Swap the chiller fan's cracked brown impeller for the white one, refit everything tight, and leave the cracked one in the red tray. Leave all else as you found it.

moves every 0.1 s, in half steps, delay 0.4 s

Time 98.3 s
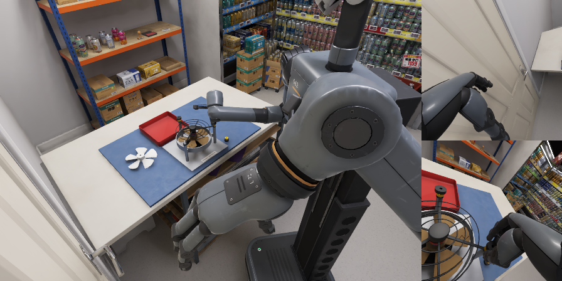C540 R495695518500600500508500600021t517528624i525564625m506566625r487540566e581666489 L501582296500600500599500512096t517513622i529394623m506393625r482393621e591594284

R502500499500430500500t501513497i499493498m500494498
R502500499498406501500t500511497i500494498m500495498r500500497e585448567
R502500499497392500500t500512497i499494498r500500497
R502500499498388501500t501513496i499493498m500494498r500500497
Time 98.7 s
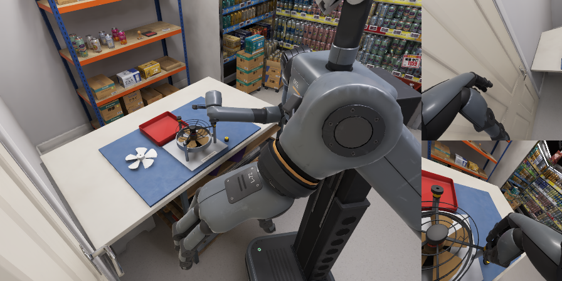C540 R495695518500600500506500600018t517528624i525561625m506564625r487540566e581665490 L501582297500600500599500512096t517513622i529394623m506393625r482393621e591594284

R502502499498388501500t501514496r500500497e561402585
R502502499498388501500r500500497
R502502499498392501500t500514496
R502502499498398501500e475356602
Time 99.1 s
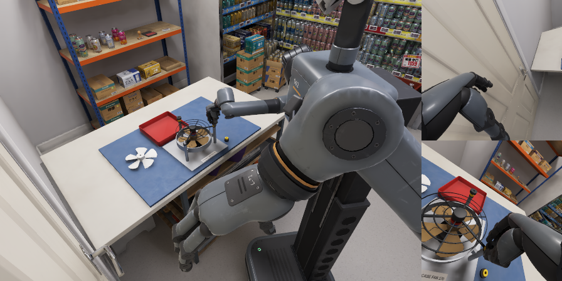C540 R495695518501600500445501584016t517529623i525560625m506563624r487540563e598655502 L501582296500600501599500512096t517513622i529394623m506393625r482393621e591594284

R503502500497408500500r500501498
R501502502497420500500e426360570
R500504503497430500500e429408541
R500502503500432500500r500502499e446468518
